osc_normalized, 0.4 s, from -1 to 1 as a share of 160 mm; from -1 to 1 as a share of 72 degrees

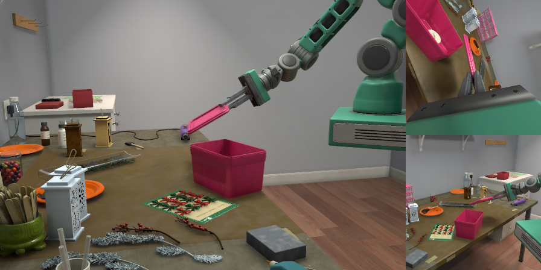R 502 173 950, 61 65 -45, 44 19 88, 8. Camera 59 1365 1109, 39 -90 -19, -92 -40 -1

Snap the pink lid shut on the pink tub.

[-0.303, 0.522, -0.031, 0.004, -0.023, 0.264, 1.00]
